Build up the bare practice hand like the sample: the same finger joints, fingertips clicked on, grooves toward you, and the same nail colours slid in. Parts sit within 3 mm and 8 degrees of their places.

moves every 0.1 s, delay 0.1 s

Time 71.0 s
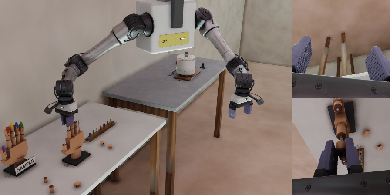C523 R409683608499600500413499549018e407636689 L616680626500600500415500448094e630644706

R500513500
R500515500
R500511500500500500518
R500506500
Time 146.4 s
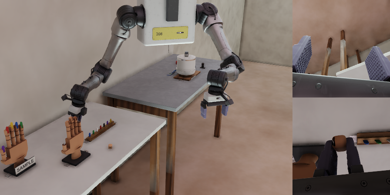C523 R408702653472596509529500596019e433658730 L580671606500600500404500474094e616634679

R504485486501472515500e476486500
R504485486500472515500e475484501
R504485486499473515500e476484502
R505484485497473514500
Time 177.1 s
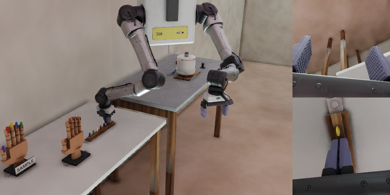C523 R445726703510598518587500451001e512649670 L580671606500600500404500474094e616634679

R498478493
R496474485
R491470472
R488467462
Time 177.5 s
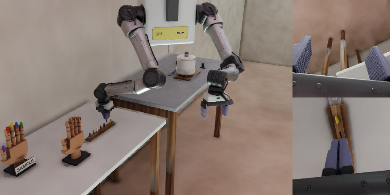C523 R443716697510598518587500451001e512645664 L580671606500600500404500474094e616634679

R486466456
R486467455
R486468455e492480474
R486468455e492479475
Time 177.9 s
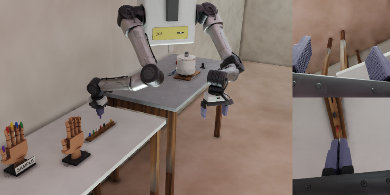C523 R436702679510598518587500451001e509636652 L580671606500600500404500474094e616634679

R487468455e491478476
R487467454e491477476
R486467454
R486468455
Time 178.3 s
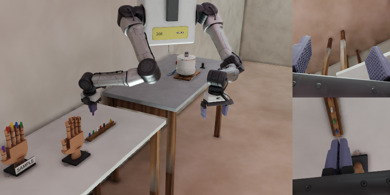C523 R430690663510598518587500451001e505629645 L580671606500600500404500474094e616634679

R486468456
R486468456
R486467455
R486467454
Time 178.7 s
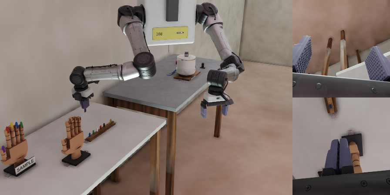C523 R422674642510598518587500451001e498617635 L580671606500600500404500474094e616634679

R487468455
R487468455
R486468455
R486468455
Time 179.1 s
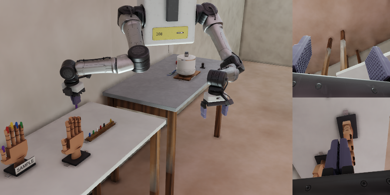C523 R415661624510598519587500451001e491607629 L580671606500600500404500474094e616634679

R486469455
R487473457
R489488462
R491508469
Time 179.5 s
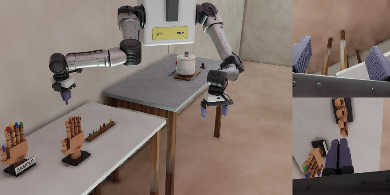C523 R409651607510598519587501451001e481599625 L580671606500600500404500474094e616634679

R494531478
R496548486
R498558494
R499559499
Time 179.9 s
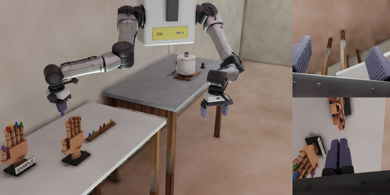C523 R406667600510598519587501451001e473607628 L580671606500600500404500474094e616634679

R501557501
R501552501
R500538501
R500524501
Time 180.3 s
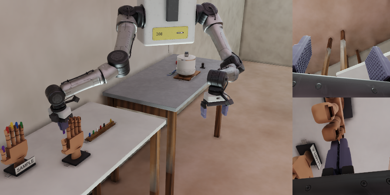C523 R407688600510598519587500451001e468617632 L580671606500600500404500474094e616634679

R500511500
R500504499
hold
hold
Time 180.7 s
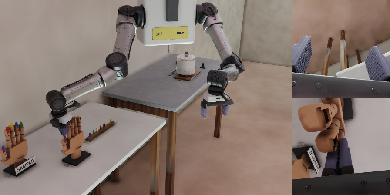C523 R406691600510598518587500451001e467619633 L580671606500600500404500474094e616634679

R500501501497500501500e504498498
R500502501495500502500
R500503502494500502500
R499504502494500502500
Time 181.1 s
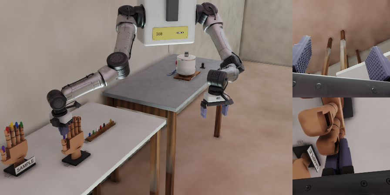C523 R406691600508599514587500451001e469618633 L580671606500600500404500474094e616634679

R499506501
R500508500
R500509500
R500508501
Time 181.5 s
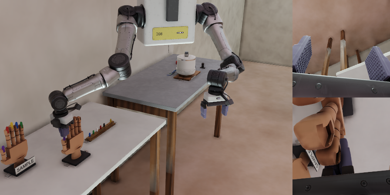C523 R406694601506599510587499451001e470620634 L580671606500600500404500474094e616634679

R500505500
hold
R499500500
hold
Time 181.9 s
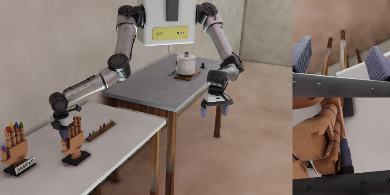C523 R406696601507599510587499451001e470621634 L580671606500600500404500474094e616634679

hold
hold
R499500500500500500517
hold
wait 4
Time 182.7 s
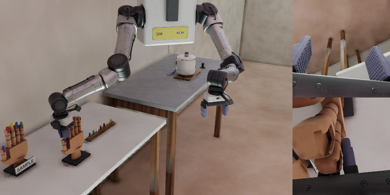C523 R406696601507599510587499451018e469621634 L580671606500600500404500474094e616634679

hold
R501500500
hold
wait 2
R500493500
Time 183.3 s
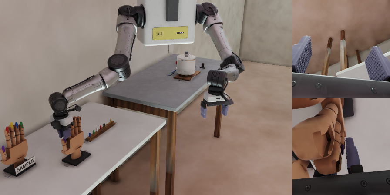C523 R406696601507599510587499451018e469621634 L580671606500600500404500474094e616634679

R500484500
R500469499
R500457500
R500448502
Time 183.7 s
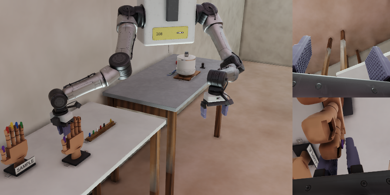C523 R406687601507599510587499451018e474615631 L580671606500600500404500474094e616634679

R502448505e517472489
R504456515501500500500
R507469525502500499500
R510491537504500499500
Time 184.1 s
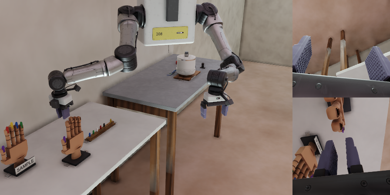C523 R407667605507599510587499451018e481606628 L580671606500600500404500474094e616634679

R512509545504500498500
R514521550505500498500
R514524551505500498500
R514525550505500498500
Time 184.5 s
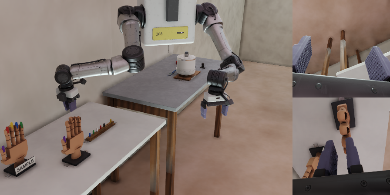C523 R414670623509598515587499451018e490612631 L580671606500600500404500474094e616634679

R513525549504500498500
R513525549505500498500
R514524550505500498500
R514524550505500498500
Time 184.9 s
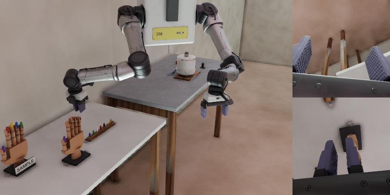C523 R421681643512597521587499451018e496621636 L580671606500600500404500474094e616634679

R514524550505500498500
R513524549504500498500
R514524549504500498500
R514525549504500498500
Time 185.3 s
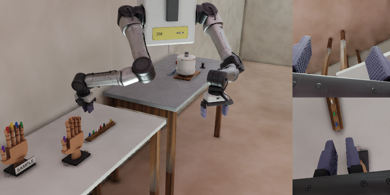C523 R428691663515595526587500451018e500629643 L580671606500600500404500474094e616634679

R513526548504500498500
R512531544504500499500
R510536538503500499500
R507543525
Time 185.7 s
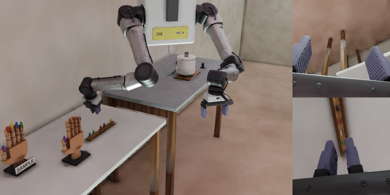C523 R434703682518593532587500451018e503638652 L580671606500600500404500474094e616634679

R503544513
R501535504
R500522500500500500500
R500510499
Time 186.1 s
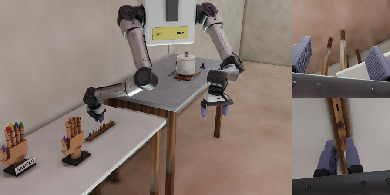C523 R436719687518593532587500451018e501644657 L580671606500600500404500474094e616634679

hold
hold
R500503500
R500508499
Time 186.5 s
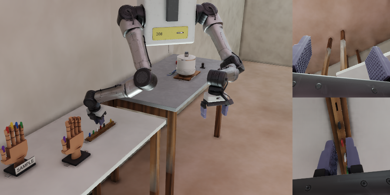C523 R436721687518593532587500451018e501644658 L580671606500600500404500474094e616634679

R500513499
R500514499500500500482
R500512500
R500509500
